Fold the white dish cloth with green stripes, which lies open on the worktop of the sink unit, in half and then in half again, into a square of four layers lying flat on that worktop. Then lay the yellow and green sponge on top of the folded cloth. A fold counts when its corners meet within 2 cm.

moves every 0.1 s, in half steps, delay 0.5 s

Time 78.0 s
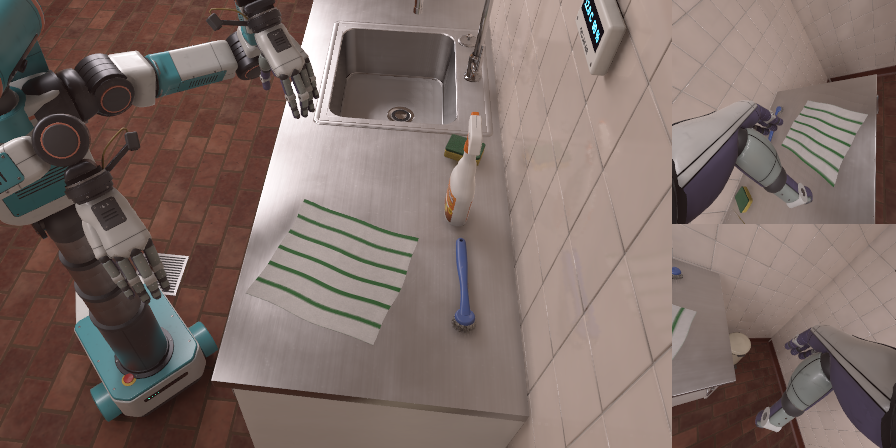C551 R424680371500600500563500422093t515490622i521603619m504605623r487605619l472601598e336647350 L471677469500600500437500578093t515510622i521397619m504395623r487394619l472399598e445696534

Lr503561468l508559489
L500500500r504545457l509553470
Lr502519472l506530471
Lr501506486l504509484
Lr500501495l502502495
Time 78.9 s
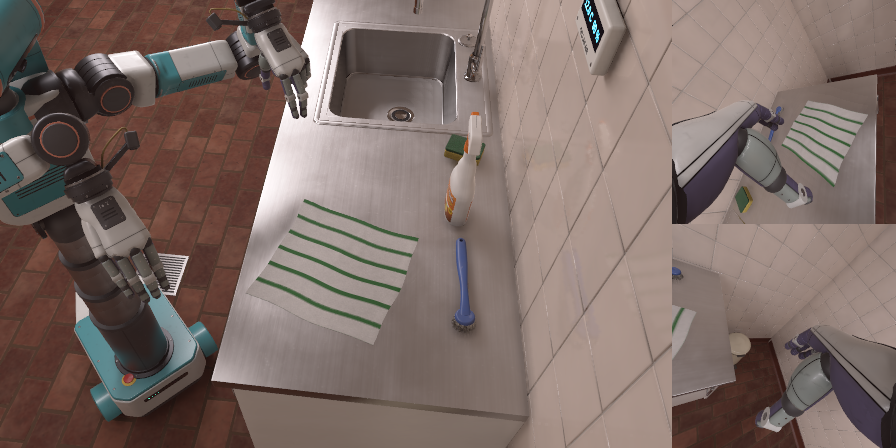C551 R424680371500600500563500422093t515490622i521603619m504605623r487605619l472601598e336647350 L471677469500600500437500578093t515510622i523397619m506395623r491467583l480466577e445696534

Rm502500500r503439468l508441489
Rr504455457l509447470
Rr502480472l506470471 Ll501500499
Rr501495490l503491484
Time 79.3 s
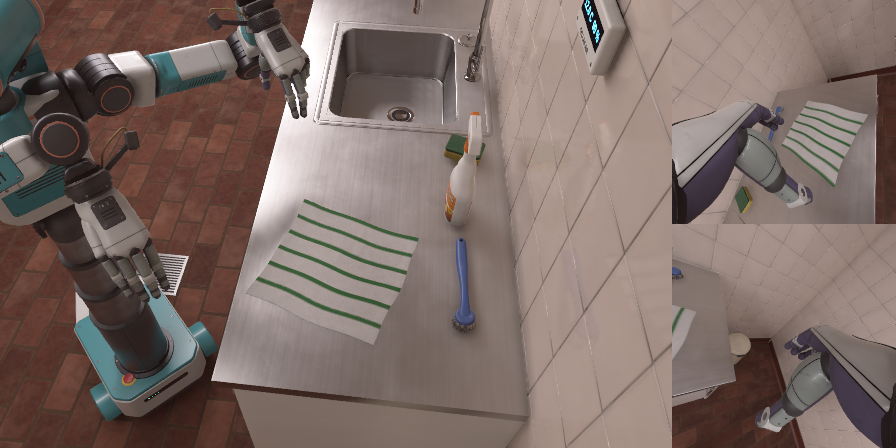C551 R423680371500600500563500422093t515490622i522603619m504605623r487597622l472599600e336647350 L471677469500600500437500578093t515510622i523397619m506395623r492469579l481468573e445696534

Rr500499497l502498495
Rl502499498
R500502502502500500500r500499497l502499497
R500504508508500500500
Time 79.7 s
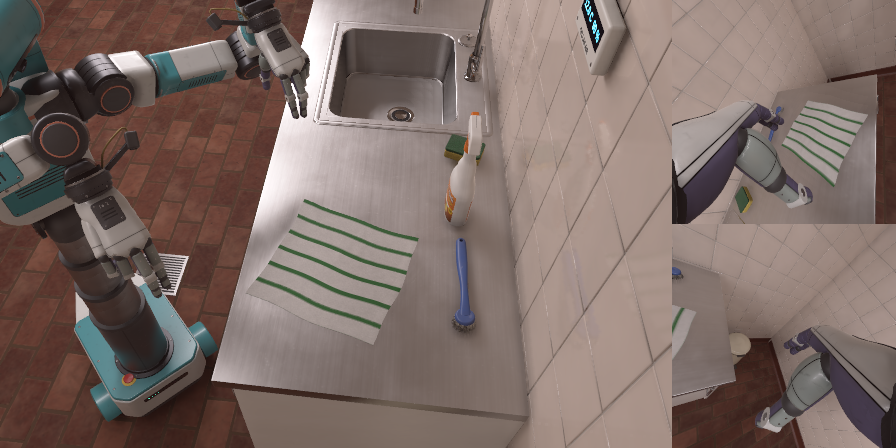C551 R423680371500600500563500422093t515490622i523603619m506605623r491533583l480535580e336647350 L471677469500600500437500578093t515510622i523397619m506395623r492469579l481468571e445696534

R502508514514502498500r500499498l501500498e498504498
R504512522522502498500r500500498e498504498
R506514530528504498500l501500499e498508496
R506516536534506496500l501500499e498510494
R507516544542508495500r500500499e498514492
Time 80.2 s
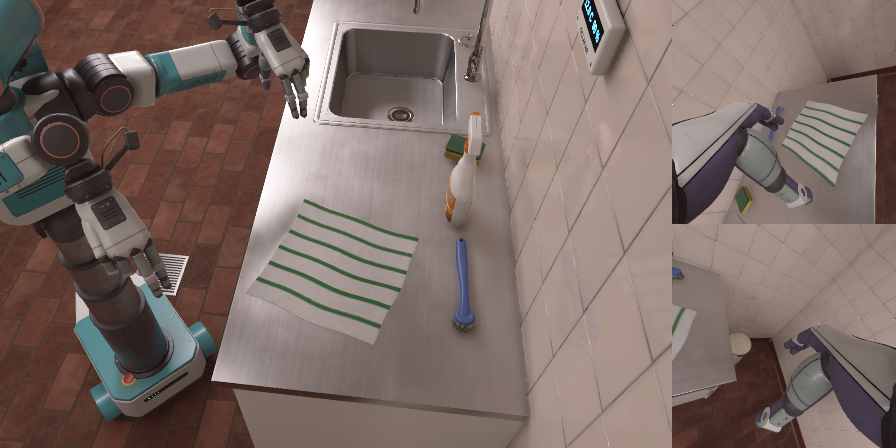C551 R424680371500600502563502422093t515490622i523603619m506605623r491531581l482532573e337648350 L471677469500600500437500578093t515510622i523397619m506395623r492469579l482468571e445696534

R507512550548508497500r500500499e498518492
R507506556554512497500e498518492
R509500560560516499500e498518492
R511490562568518501500e498524490
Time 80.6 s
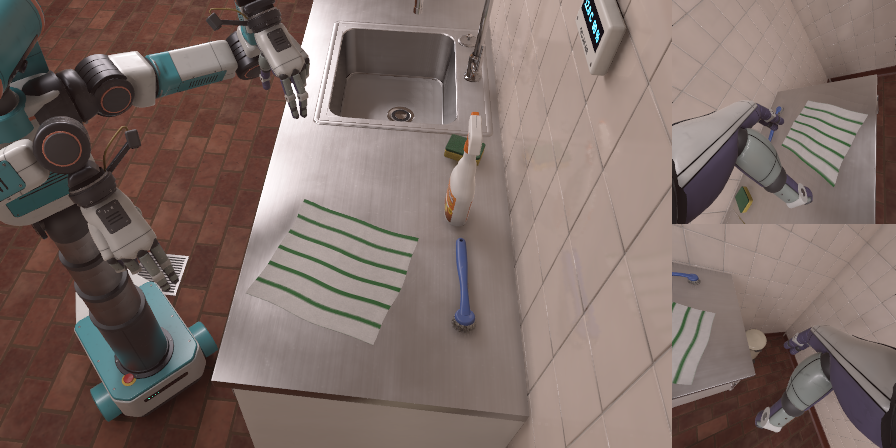C551 R425683378503597522561516422093t515490622i523603619m506605623r491531579l482532571e336649349 L471677469500600500437500578093t515510622i523397619m506395623r492469579l482468571e445696534

R513480562574522503500e498526490
R515468560578526505500e496524490
R517454554582530509500e496526490
R521442542588532513500e492530488
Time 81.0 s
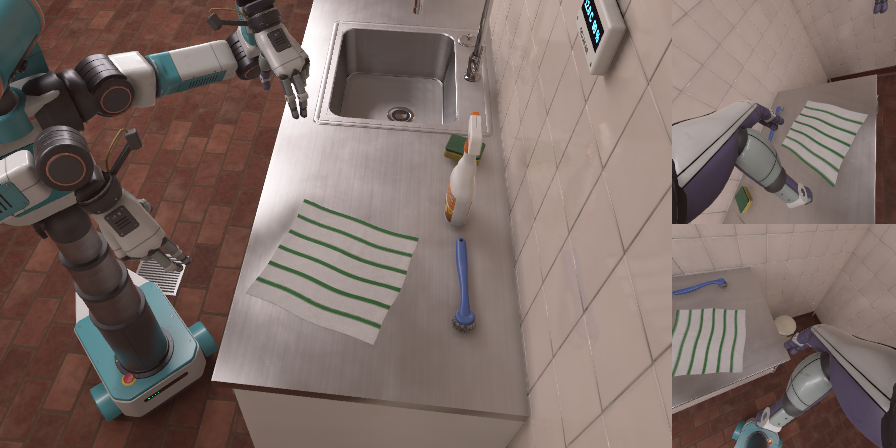C551 R427684392508581558554545429093t515490622i523603619m506605623r491532579l482532571e336653348 L471677469500600500437500578093t515510622i523397619m506395623r492469579l482468571e445696534

R524430526594534519500e492534488
R530422508598536523500e496532490
R534420488600538529500e494532490
R538420466602538533500e494536490
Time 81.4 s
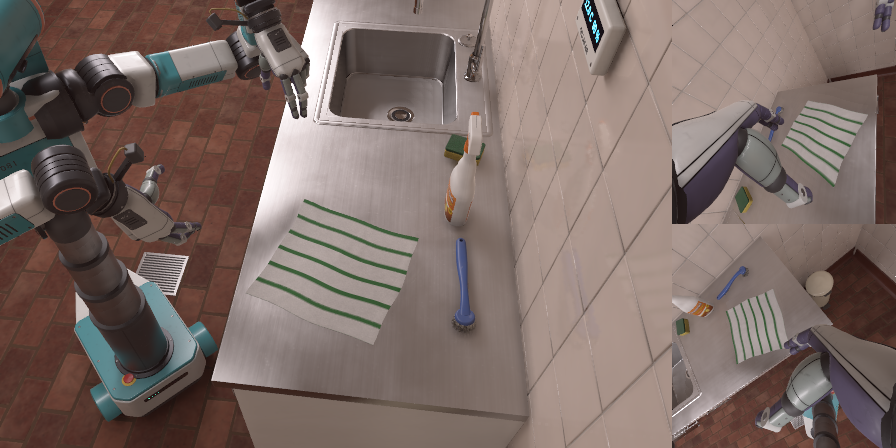C551 R431676406521537591540581458093t515490622i523603619m506605623r491532579l482532571e335658346 L471677469500600500437500578093t515510622i523397619m506395623r492469579l482468571e445696534

R541426441604536537500e490538490
R543436419609534541500e492536490
R545454401611532545500e492534492
R545474387611530547500e488536492
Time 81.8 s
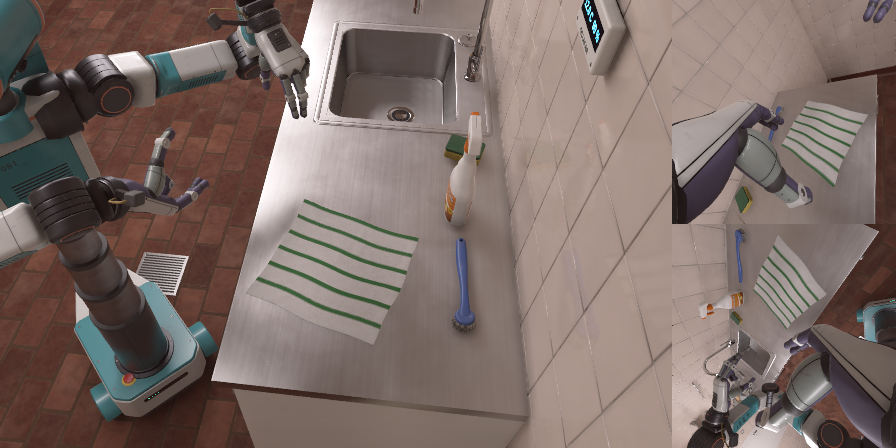C551 R439658408545476586520596517093t515490622i523603619m506605623r491532579l482532571e334665343 L471677469500600500437500578093t515510622i523397619m506395623r492469579l482468571e445696534

R542494377611528547500e492536494
R538516375611526549500e488534494
R537538388609524551500e492522496
R537564402605524553500e496512498
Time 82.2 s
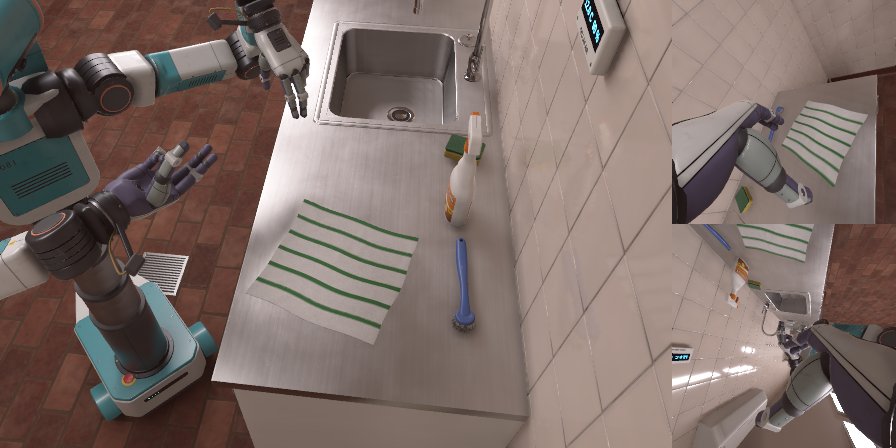C551 R449643390576444534508559580093t515490622i523603619m506605623r491532579l482532571e332672342 L471678469500600500437500578093t515510622i523397619m506395623r492469579l482468571e445696534

R543582407599530555500
R551604403587538555500
R553618405573542551500e544514517
R545626415561544551500e550516521
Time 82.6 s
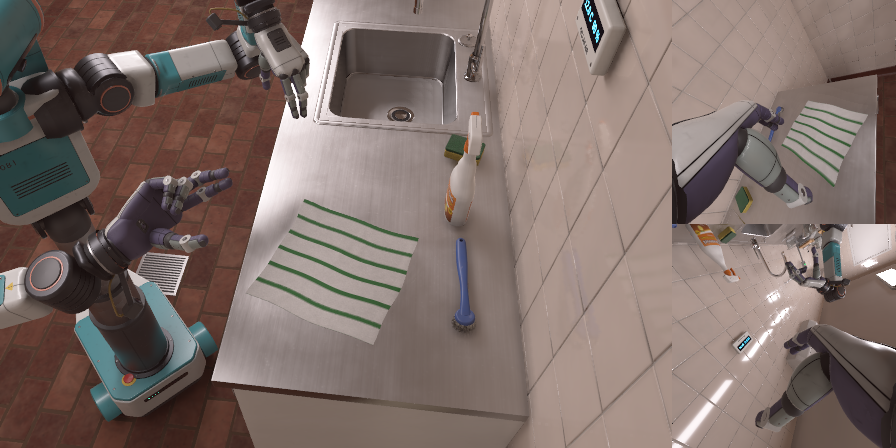C551 R459647362594473479518485597093t515490622i523603619m506605623r491532579l482532571e331678340 L471678469500600500437500578093t515510622i523397619m506395623r492469579l482468571e445696534

R529630436555540553500e550518525
R511626458551534551500
R500618478547530547500
R492612492545526545500
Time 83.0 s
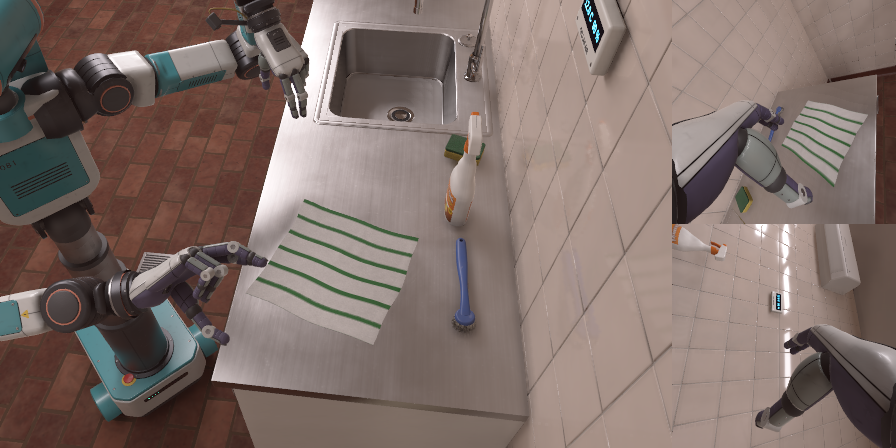C551 R469670340584533456555444562093t515490622i523603619m506605623r491532579l482532571e335679342 L471677469500600500437500578093t515510622i523397619m506395623r492469579l482468571e445696534

R486600504543522543500
R480584514537518540500
R478568522532514534500
R478558524530512530500e524504518
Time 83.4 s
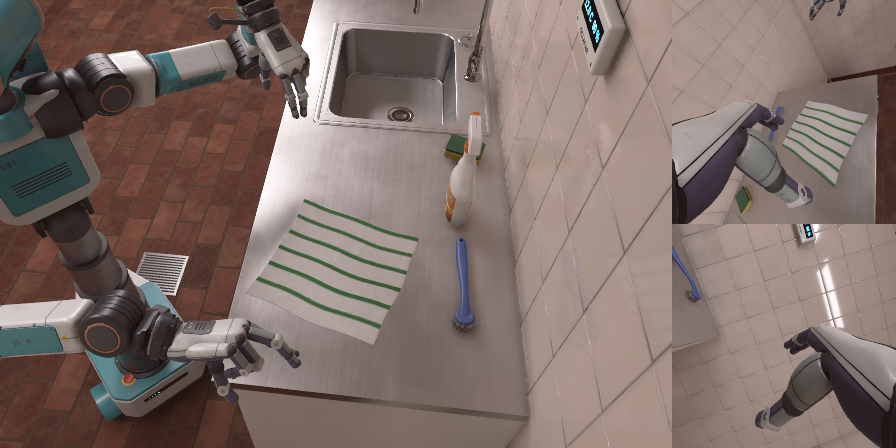C551 R471700330551576460586454521093t515490622i523603619m506605623r491532579l482532571e345682348 L471677469500600500437500578093t515510622i523397619m506395623r492469579l482468571e445696534

R480548524526510526500e520502516
R482536522520506522500e516502514
R486526520516504518500e514502514
R490518516512504512500e510500508
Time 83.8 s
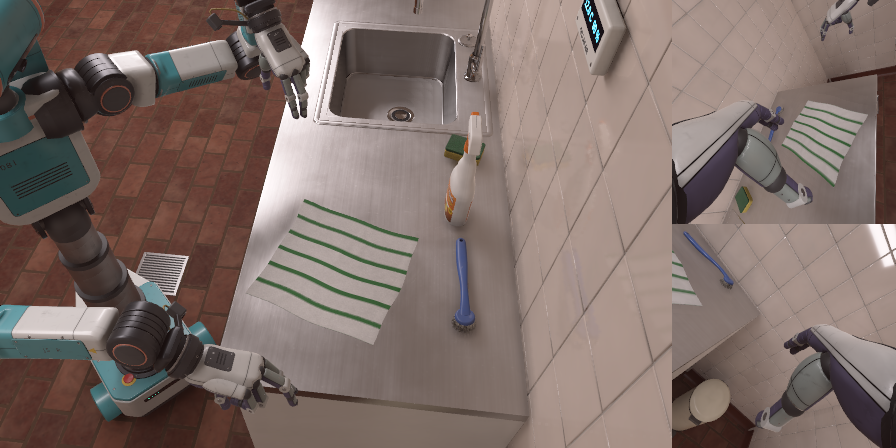C551 R466720333521596480598479498093t515490622i523603619m506605623r491532579l482532571e352684352 L471677469500600500437500578093t515510622i523397619m506395623r492469579l482468571e445696534

R492510510508502508500
hold
hold
hold
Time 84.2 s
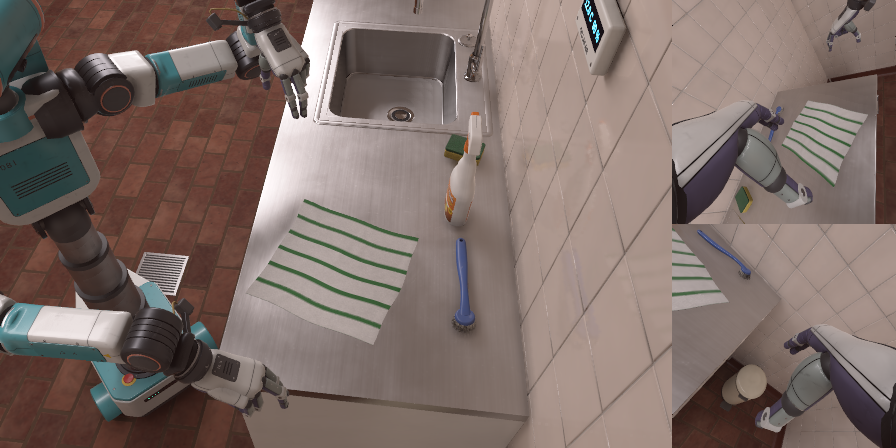C551 R462729338503600496599496491093t515490622i523603619m506605623r491532579l482532571e356685355 L471677469500600500437500578093t515510622i523397619m506395623r492469579l482468571e445696534

hold
hold
L502502500500498500500
L508510498500496502500
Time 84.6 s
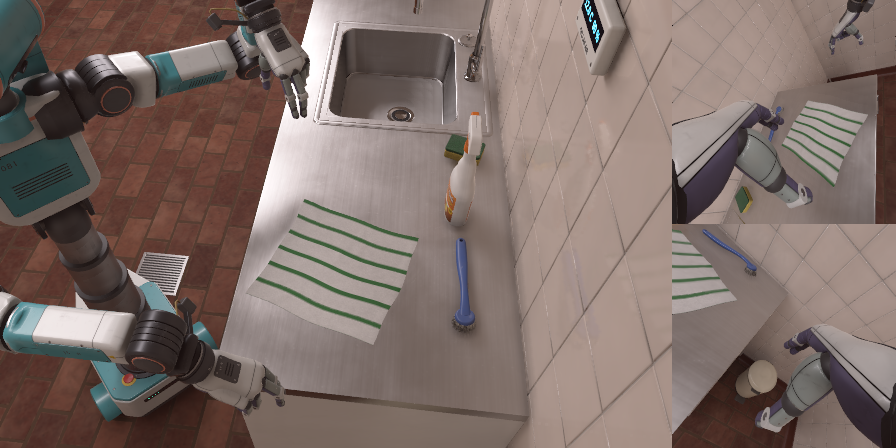C551 R461730340500600500599500490093t515490622i523603619m506605623r491532579l482532571e357685356 L471677469500600500437500578093t515510622i523397619m506395623r492469579l482468571e445696534

L516522494498492504500e502518490
L524534490498486506500e502528488
L530544486498482508500e502532484
L534554480498480510500e502538482
L536564474498478510500e504542474
L538574464500476510500e504548468
L535580454500476510500e504550462
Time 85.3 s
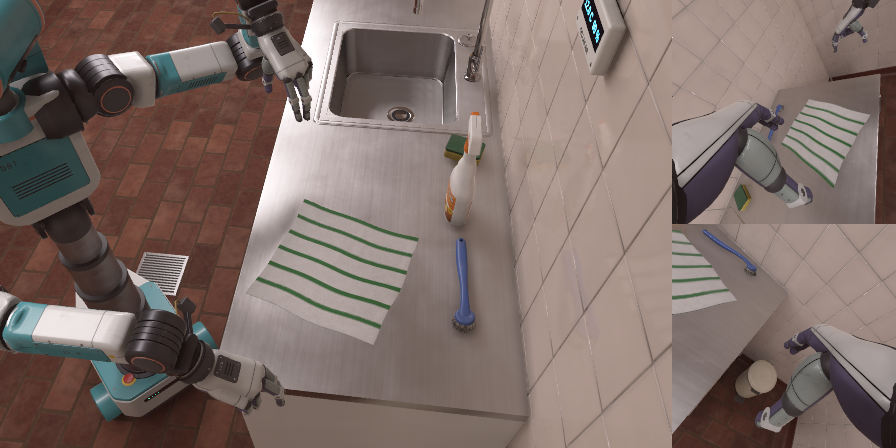C551 R461730340500600500599500490093t515490622i523603619m506605623r491532579l482532571e357685356 L473681468498600499434499575093t515510622i523397619m506395623r492469579l482468571e445699533

L529584446502478508500e505550452
L523586436502480506500e505552446
L517582424504480504500e505550442
L509578416504482500500e503546436
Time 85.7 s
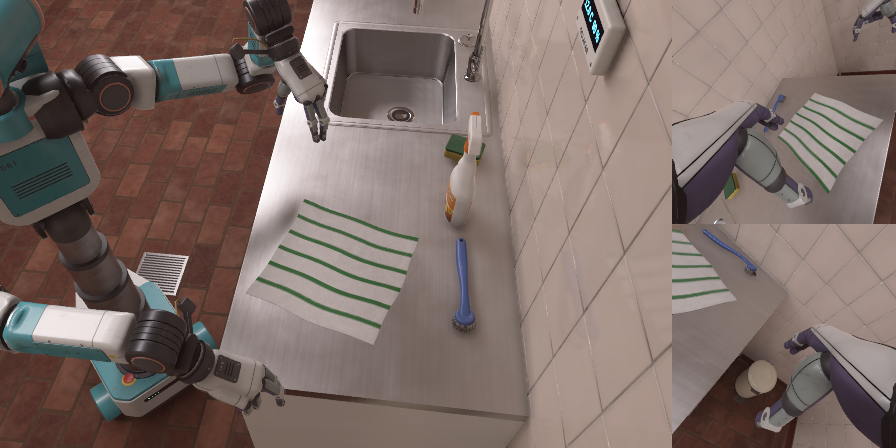C551 R461730340500600500599500490093t515490622i523603619m506605623r491532579l482532571e357685356 L481694463490599497423494563093t515510622i523397619m506395623r492469579l482468571e446708527

L501570410504486496500e503542434
L493562408504490494500e501538434
L487554408502492492500e501532434
L483542410502494490500
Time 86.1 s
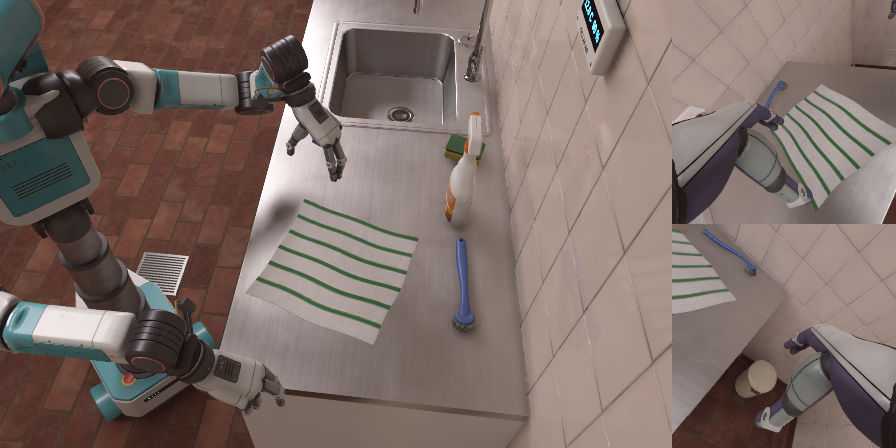C551 R461730340500600500599500490093t515490622i523603619m506605623r491532579l482532571e357685356 L487712450484599497414488550093t515510622i523397619m506395623r492469579l482468571e447719516

L479532416502496488500
L479522424500498488500
L479516434500500488500
L481510446500500490500e500504464
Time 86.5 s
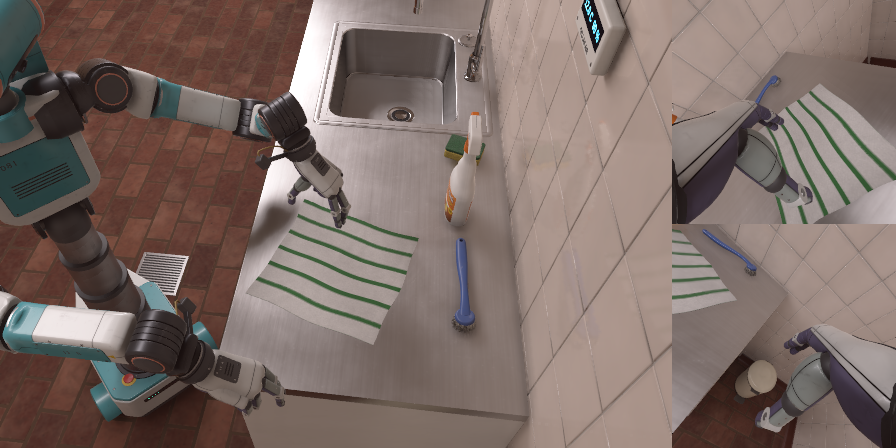C551 R461730339500600500599500490093t515490622i523603619m506605623r491532579l482532571e357685356 L487727431487599499409488541093t515510622i523397619m506395623r492469579l482468571e448727501

L483506460498500492500
L488504476
L494502490
hold
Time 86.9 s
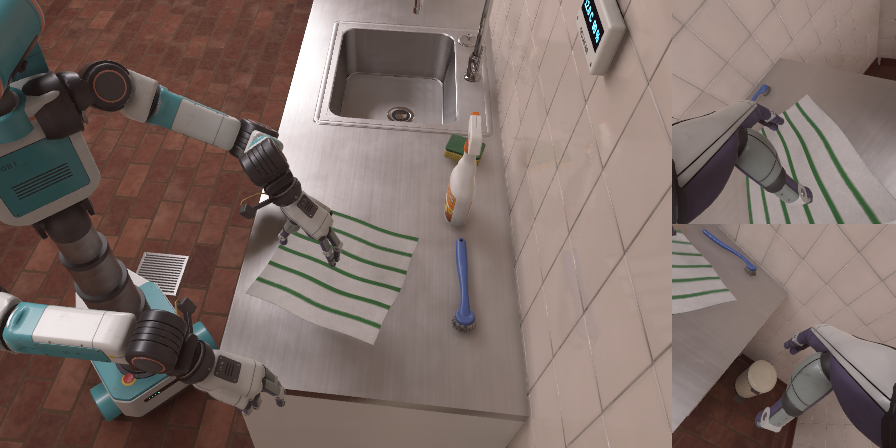C551 R461730339500600500599500490093t515490622i523603619m506605623r491532579l482532571e357685356 L483734413495600501408495538093t515510622i523397619m506395623r492469579l482468571e448730489

L500498500
hold
hold
hold
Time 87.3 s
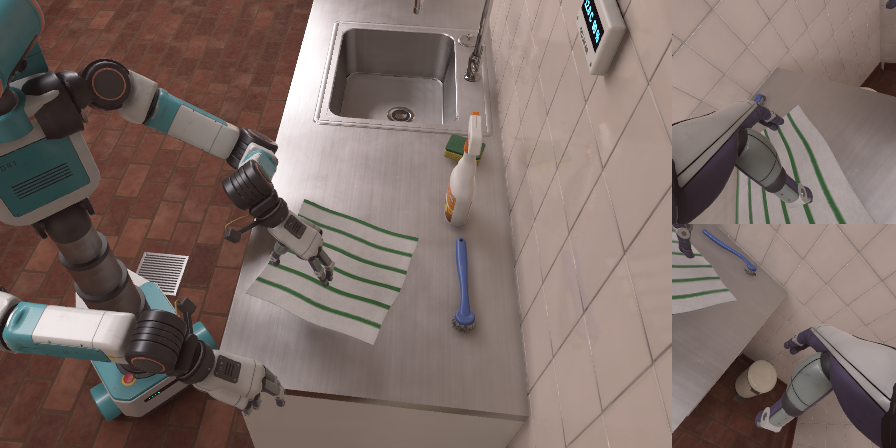C551 R461730339500600500599500490093t515490622i523603619m506605623r491532579l482532571e357685356 L480735405500600500408500538093t515510622i523397619m506395623r492469579l482468571e447731485

R500510502t500502500i500499501m500498500 L498518500500502498500t500498500i500501501m500502500
R500522502t500505500i500496502m500495500 L496536500t500495500i500504502m500505500
R498524502t500509500i500493502m500492500 L498548500500500498500t500491500i500507502m500508500
R498518500t500510500i500491503m500490500 L500552500t500490500i500509503m500510500
R498510500t500511500i500490502m500489500 L498544502t500494501i500502501m500503501r499500499
Rt500511500i500492502m500489500 L498532502t501479500i500509502m500511500r500501496l501500497
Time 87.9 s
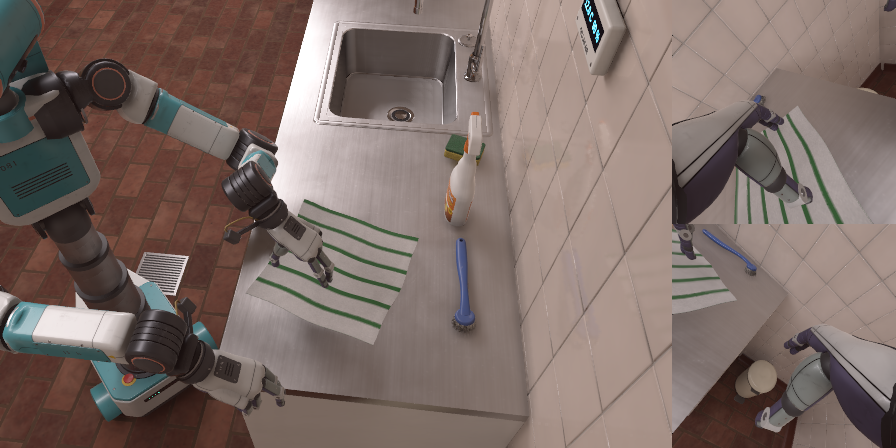C551 R461730340500600500599500490093t515490622i523603619m506605623r491532579l482532571e357685356 L480736405500600500408500538093t515510622i523397619m506395623r492469579l482468571e447731485

R500498502t500511500i500491501m500489500 L500516500t500499500i501500500m500502500r500500499l501500500
Rt500509500i500491501m500489500 L500504500t500502499i500502500l500500501
Rt500506500i500489500m500489500 Li500499500
Rt500505500i500490500m500495500
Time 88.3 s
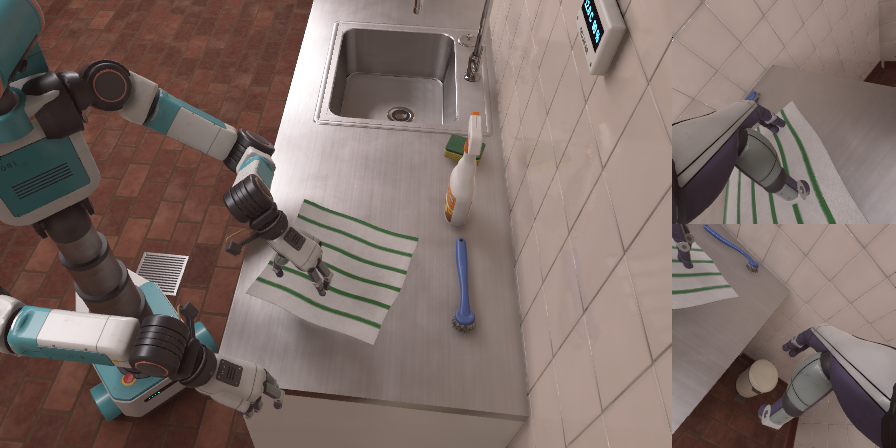C551 R461735340500600500599500490080t515500622i523595622m506595623r491532579l482532571e357688356 L480746405501600500408501539080t515500622i523405622m506405623r492469579l482468571e444735489

Rt500505500m500496500
Rt500505500i500499500
Rt499500500i500499500
Rt500501500
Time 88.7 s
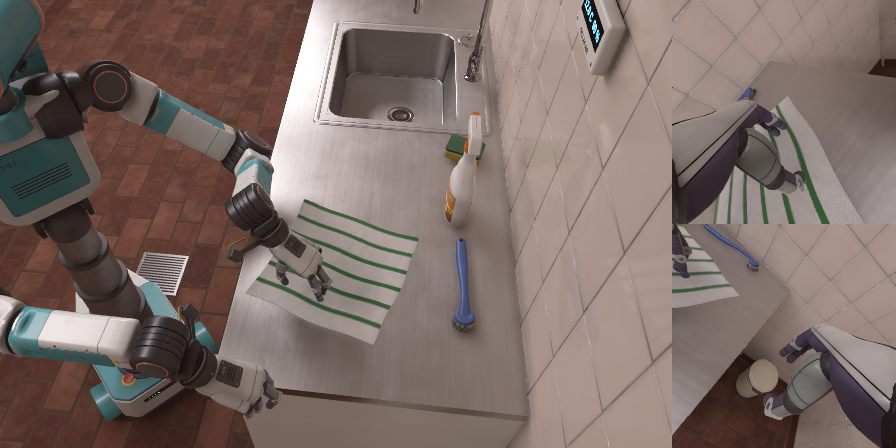C551 R461735340500600500599500490055t515513622i523583623m506581623r491532579l482532571e357688356 L480749405501600500408501539073t515495622i524407622m506408623r492469578l482468570e443736489

Rt500498500m500499500 L498498500
Rt500505499i500497500m500497499r500499498l501500499
Rt500502500i501500500m501500500r500500499l501500500
Ri500501500m500501500
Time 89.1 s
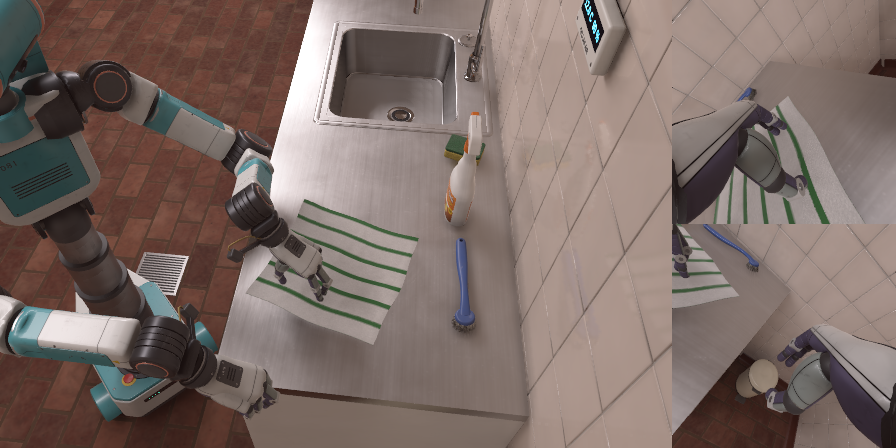C551 R461735340500600500599500490042t515519622i523576623m506576623r491532579l482532571e357688356 L480749405501600500408501539075t515497622i524407622m506407623r492469578l481468571e443736489

L500502502
L500506502
L500510500
L500510500
L498510500
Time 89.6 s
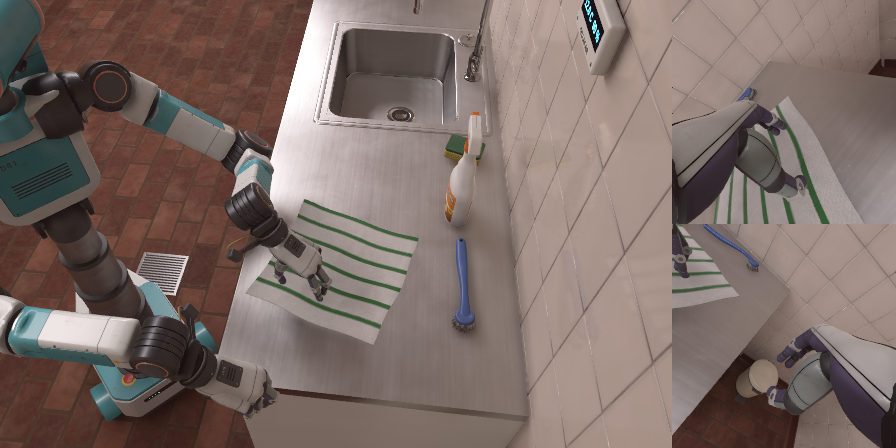C551 R461735340500600500599500490039t515520622i524575623m506575623r491531578l482532570e357688356 L480749405501600500408501539075t515497622i524407622m506407623r492469578l481468571e443736489

L498510502
L498510500
L500510500
L500510500
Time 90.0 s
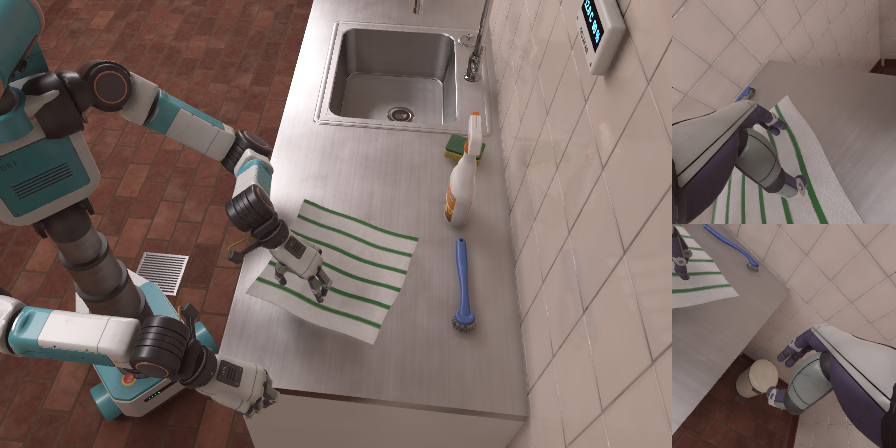C551 R461735340500600500599500490040t515520622i523575623m506575623r491531578l482532571e357688356 L480751405501600500408501539075t515497622i524407622m506407623r492469578l481468571e442736490

L500510502
L498510502
L498512500
L500510500
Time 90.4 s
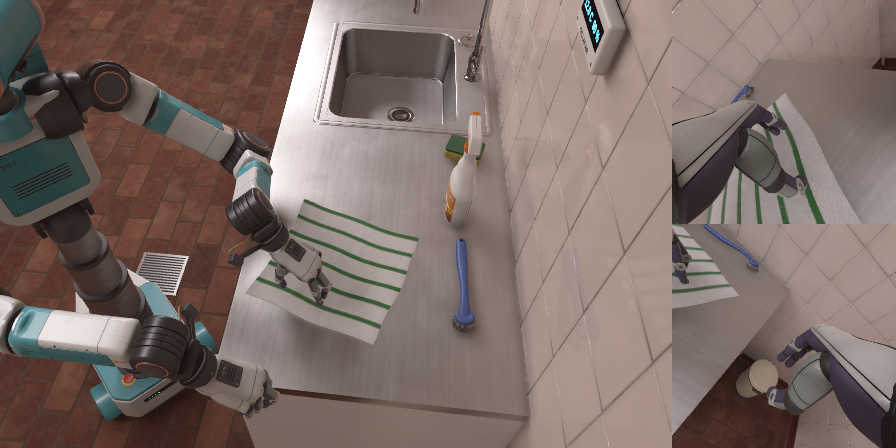C551 R461735340500600500599500490040t515520622i523575623m506575623r491531578l482532571e357688356 L480754405501600500408501539075t515497622i524407622m506407623r492469578l481468571e442737490

L500510500
L500510500
L500510500
L500510502
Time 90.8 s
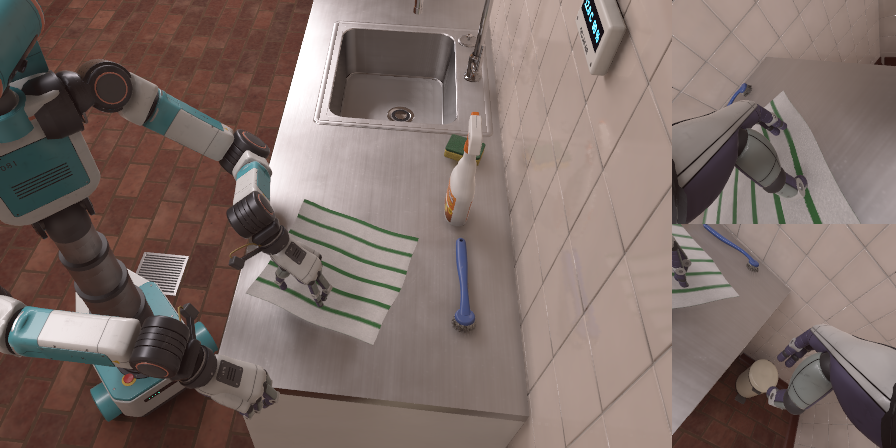C551 R461735340500600500599500490040t515520622i523575623m506575623r491531578l482532571e357688356 L480756405501600500408501539075t515497622i524407622m506407623r492469578l481468571e441738491

L498512502
L498510500
L500510500
L500510500
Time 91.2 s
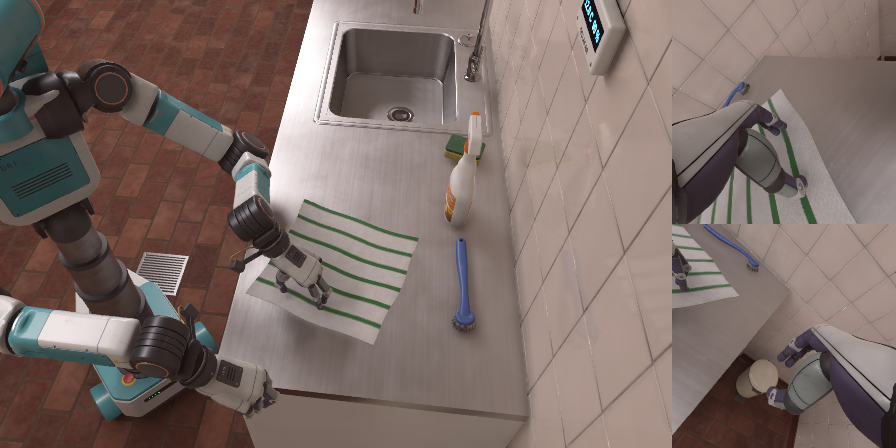C551 R461735340500600500599500490040t515520622i523575623m506575623r491531578l482532571e357688356 L480759405501600500408501539075t515497622i524407622m506407623r492469578l481468571e440739491

L500498500
L500498500
hold
hold
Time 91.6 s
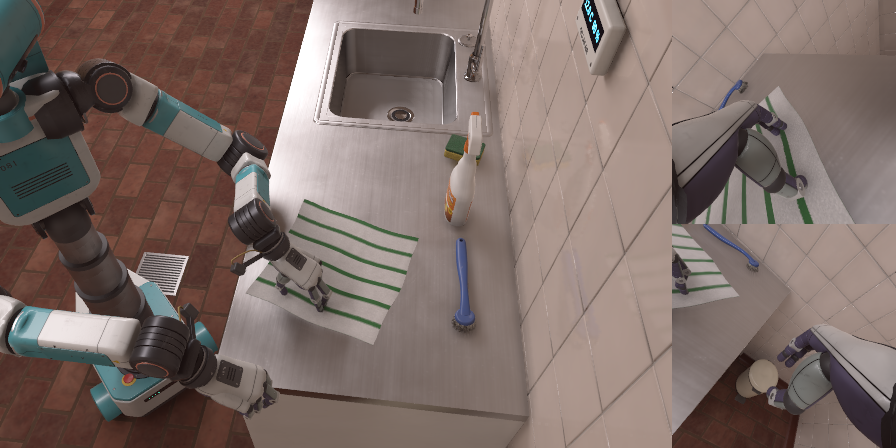C551 R461735340500600500599500490040t515520622i523575623m506575623r491531578l482532571e357688356 L480761405501600500408501539075t515497622i524407622m506407623r492469578l481468571e439739492

hold
hold
L498500500
L494500490500496500500
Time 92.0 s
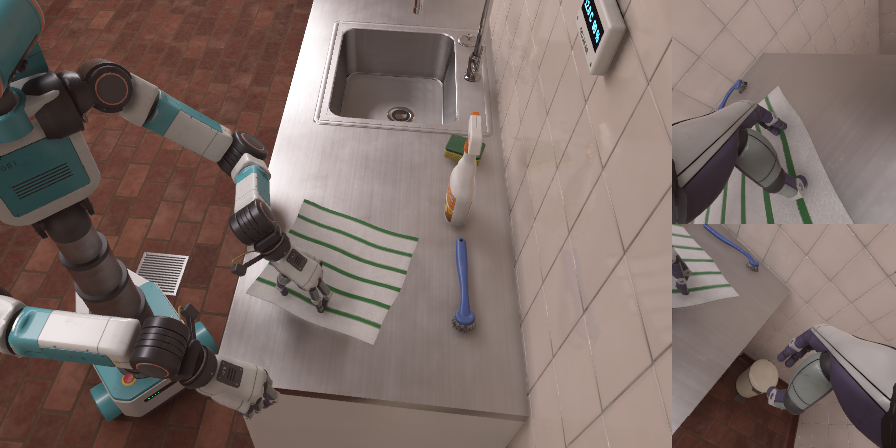C551 R461735340500600500599500490040t515520622i523575623m506575623r491531578l482532571e357688356 L480761405500600500408500539075t515497622i524407622m506407623r492469578l481468571e440739492

L492502476500492500500
L487502458500488500500t500501500
L481502446500484500500
L477502436500480500500
L477502432500478500500
L479502434500478498500t502500500
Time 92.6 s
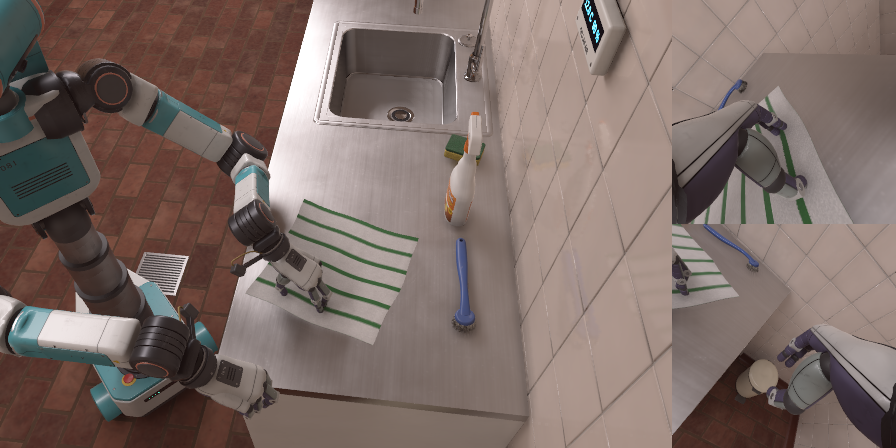C551 R461735340500600500599500490040t515520622i523575623m506575623r491531578l482532571e357688356 L479761404501600500407501537075t515497622i524407622m506407623r492469578l481468571e439740489

L479502440500480498500m501501500
L483502452500486500500
L490502466500490500500
L494502484t502500501
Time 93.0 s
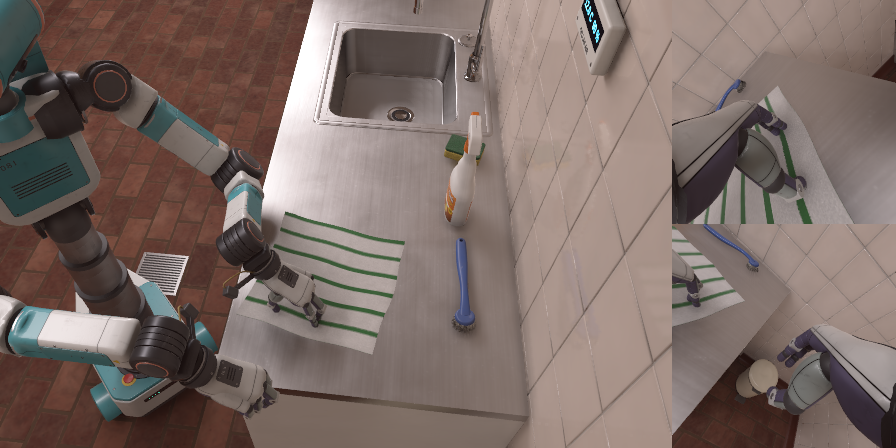C551 R461735340500600500599500490040t515520622i523575623m506575623r491531578l482532571e357688356 L476761392500600500403500525075t514498622i524407622m506407623r492469578l481468571e436742472

L498502496
hold
hold
R502500508 L500482510t502499500i500502500m500501500
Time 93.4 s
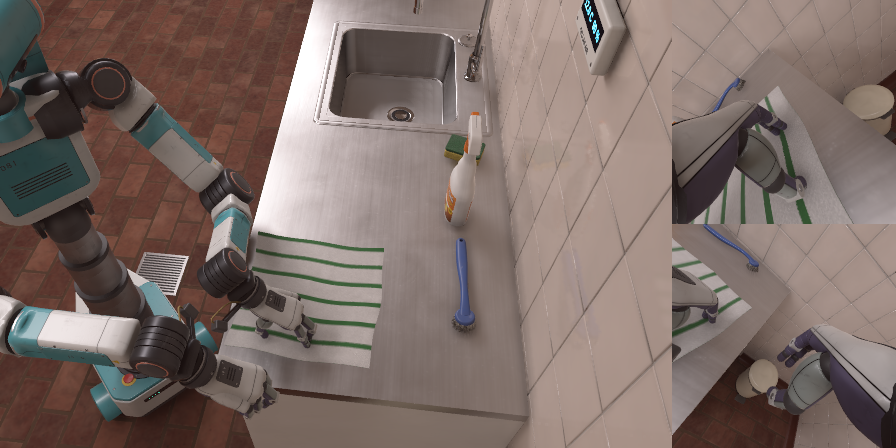C551 R461735340500600500599500490040t515520622i523575623m506575623r491531578l482532571e357688356 L472761380500600501401500512075t515497622i524407622m507407623r492469578l481468571e433741459

R504502518 L502464520t501494500i500504501m500503500
R512506534 L511452542t501475498i499513502m499513499r500501497l501500497
R519512546 L515456564t501469495i499516501m499517498r500501496l502501496e525492550
R523516550 L521472584t499505500i500502500m500499500r500500501l501499501e523498572
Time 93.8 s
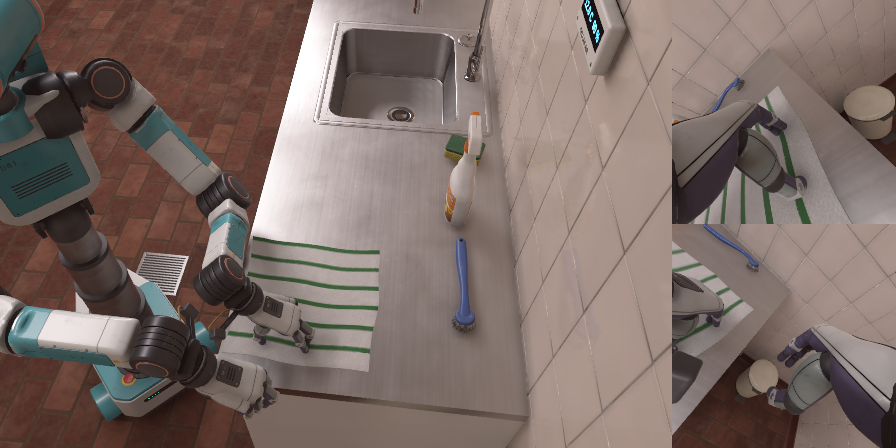C551 R461735340500600500599500490040t515520622i523575623m506575623r491531578l482532571e357688356 L471761378500600501401500511075t514497622i524407622m507408623r492469578l481468571e433741458

R525518550 L523488594t499514501i501497499m500496500e517504584
R527520552500502498500 L523496596500500498500t499513502i501496500m500497501l500499503e511504590
R529520554t500499500 L523496596t500496499m500508499r500500499l501500500e507498594
R531520556 L523498596t501478496i499509500m500516498r500501496l501501497
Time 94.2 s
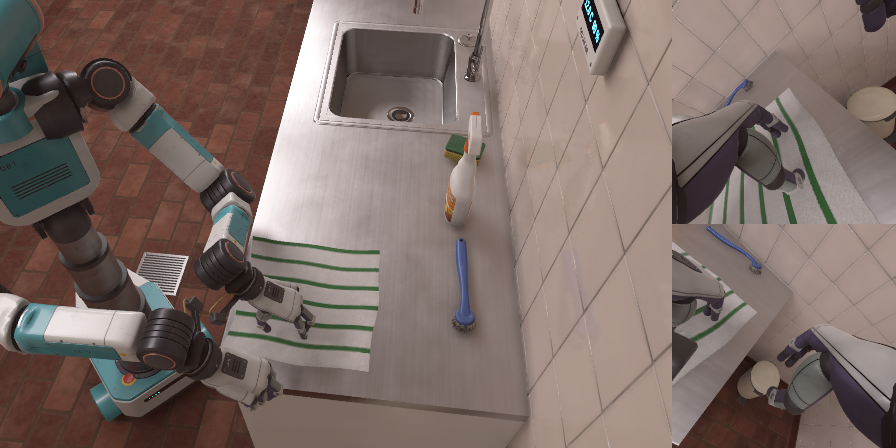C551 R464737346500600500599500490040t515520622i523575623m506575623r491531578l482532571e358688358 L473753387501600500401501511042t516477621i523419624m506419622r492469576l482468568e436740464

R531522556 L525498596t500499500i500500499m500501500r499500500l500500501
R529524554500500498500 L525498596500500500500t500502501i500501499m500499501
R525524550i500501500m500501500 L523500594m500497501l500499502
R523534546 L519512580t500501500i500503500
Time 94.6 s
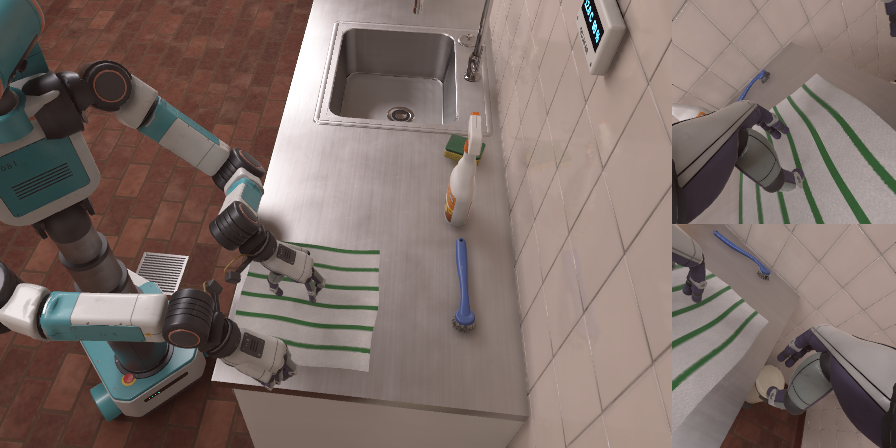C551 R470741357501600500599499489040t515520622i523575623m506575623r491531578l482532571e363690363 L478751407502600500401502511054t515487622i524417624m506418623r492469578l482468570e439740483

R521546540 L515526562t500496499i500505500m500504499r500500499
R514550524 L510534538t501486497i500510500m500508499r501501496l501501497
R506542510 L504532516t499500500i500502500m500500501r500500499l501500500
R500524502 L500518504t499504501m500497501
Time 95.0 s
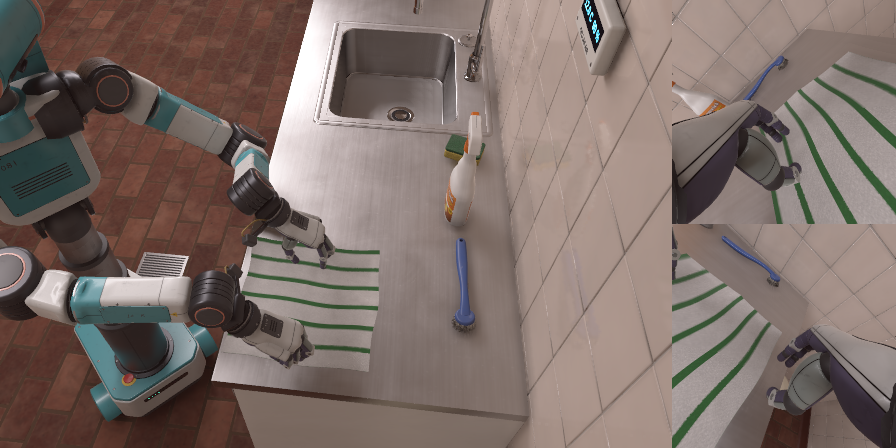C551 R476747369501600500599499489041t515519622i523576623m506576623r491531578l482532571e369693371 L484751428502600499401502511045t515482622i523420623m506423623r491469578l482468571e438738504

hold
hold
L498500500500502500500i500499500
hold
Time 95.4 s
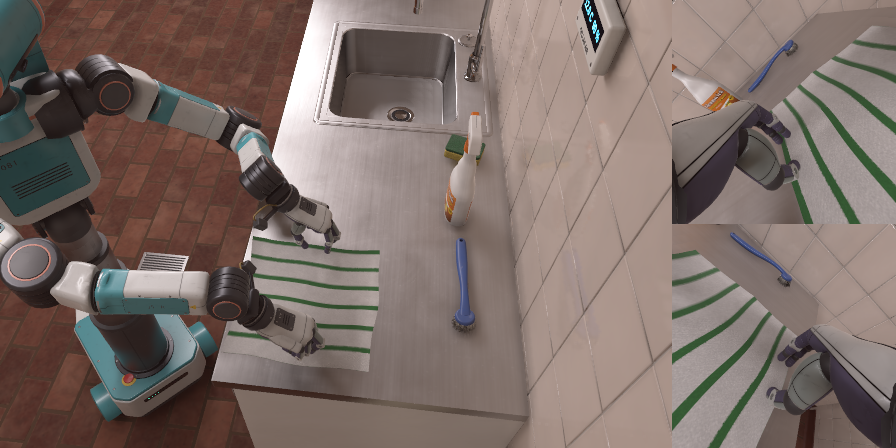C551 R479757375501600500599499489042t515519622i523576623m506576623r491531578l482532571e373698378 L486757437502600500401502511031t516474621i523428623m506428622r491469577l482468569e434738514

hold
hold
hold
R500506498 L500504498500498500500
R502512496500500498500 L500510498500496500500
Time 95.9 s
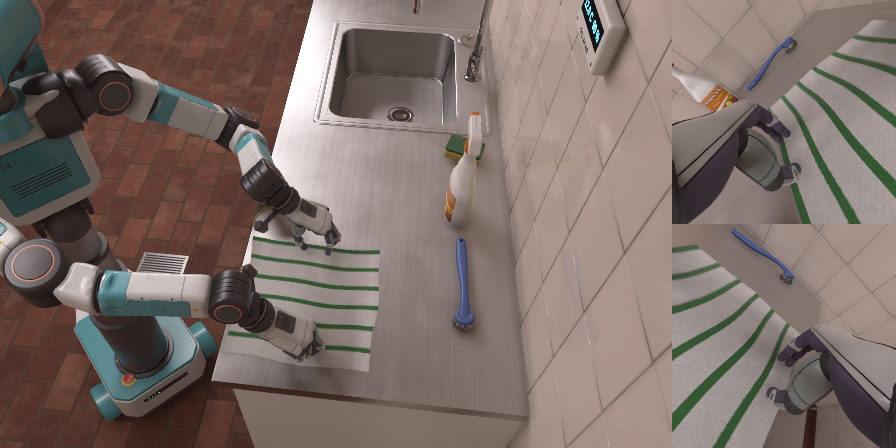C551 R479758375501600500599499489042t515519622i523576623m506576623r491531578l482532571e373699378 L486758437502600500401502512041t515481622i523424623m506424623r491469578l482468570e433738514

R502516498 L500512498
R500512498 L498512498
R500506500
R500502500
hold
Lt501501500
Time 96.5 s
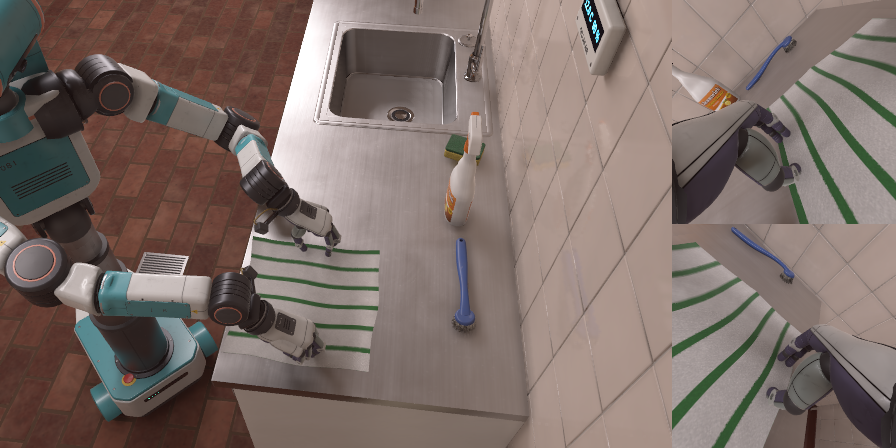C551 R480759374502600500599498489042t515519622i523576623m506576623r491531578l482532571e373700379 L486760437502600500401502510042t515481622i523424623m506424623r491469578l482468570e433739513

hold
R498504500 L500504500
R498506500 L500506500
R500506500 L500508500
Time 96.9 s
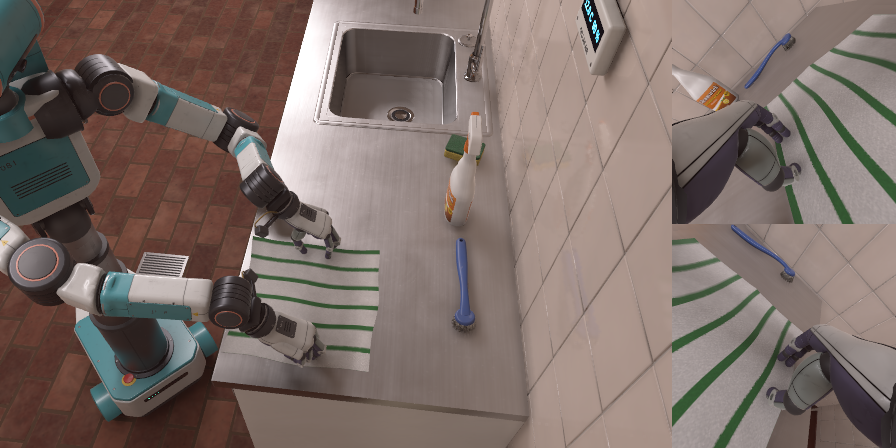C551 R480761374502600500599498489042t515519622i523576623m506576623r491531578l482532571e374701380 L486761437502600500401502510042t515481622i523424623m506424623r491469578l482468570e432739513

R500508500
L500508500
R500510500t500501500i500498500m500498500 Lt501499501i500501500m500502500
Rt501504500i500496500 Lt501497500
Rt501508498i500494499m500496499r500499496l501500498 L500510500t501491499i500504500m500505499r500501497l501500498
Rt501512498i500493499m500495499l502499496 Lt501485497i500507499m500508498r500501496l502501496
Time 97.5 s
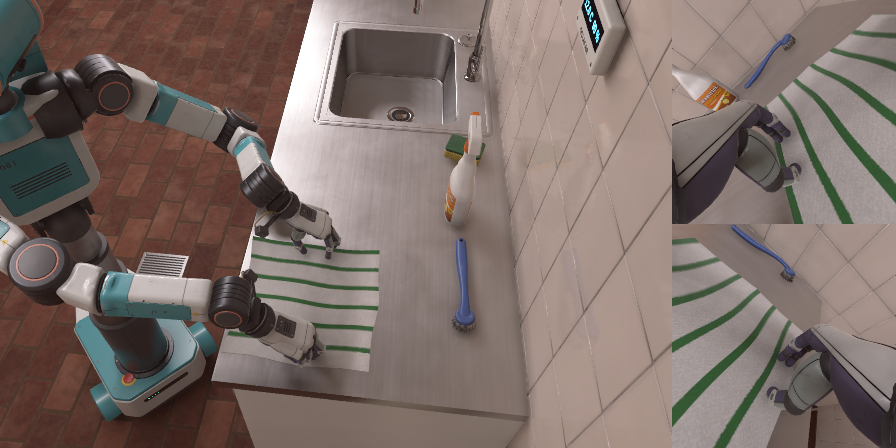C551 R479761374502600500599498489042t515520622i523576623m506576623r491531578l482532571e374701380 L486761437502600500401502510042t515481622i523424623m506424623r491469578l482468570e432739513

R502508500t501511498m500495499r500499496 Lt501485497i499507499m500508498r500501496
Rt501510498i500495499m500494499r500499496l502499496 Lt501489497i499506499m500506498r500501496l502501496
R500508500t500505499r500499496l501499496 Lt500497500i500504500m500503500r500501496l501501496
R498508500t500500501i500498500m500498500r500499496l501499496 Lt500502502i500502501m500501501r500501496l501501496
Rt499497502i500500501m500500501r500499496l501500496 Lt500505502m500500501r500501496l501500497
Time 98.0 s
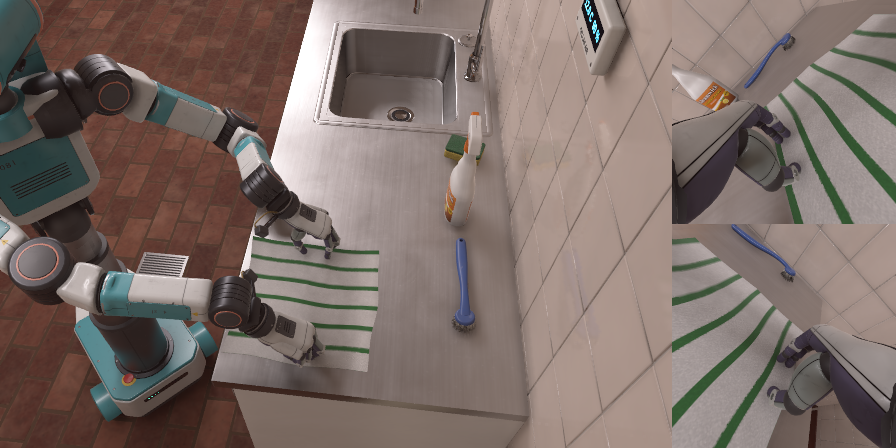C551 R479761374502600500599498489033t515524621i523571623m506573622r491531577l482532569e374701380 L486761437502600500401502510035t515477621i523427623m506427623r491469577l482468569e432739513

R498508500t499495502m500501501r500499496 L498508500m500500501r500501496
R498510500l500501500 L498510500i500501500m500501501l500499500
Rt499495502i500502500m500501501r500501500l500500502 Lt499503502i501500500m500499501r500499500l500499502
R498510502t499493502i500503500m500502501r500502504l500501505 Lt499506502i501498500m500497501r500499503l500499505
